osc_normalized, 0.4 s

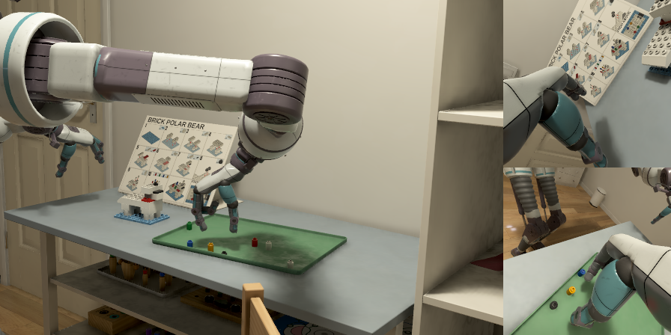R 461 -414 74, 0 -1 -100, -19 98 0, 46, tips 21 1 153, 23 81 155, 9 54 93. L 679 148 142, 40 26 -88, -84 48 -24, 119, tips 22 14 152, 30 -130 154, 6 -130 154. Camera -1048 -1081 567, 92 34 -20, 35 -94 3

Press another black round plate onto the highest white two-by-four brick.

[-0.002, -0.006, -0.071, 0.002, 0.011, -0.029, 0.50, -0.001, 0.084, 0.000, 0.000, 0.000, 0.000, 0.000, 0.000, 0.000, 0.000, -0.001, 0.000, 0.000, 0.000, 0.000, -1.00, 0.000, 0.000, 0.000, 0.000, 0.000, 0.000, 0.000, 0.000, 0.000]
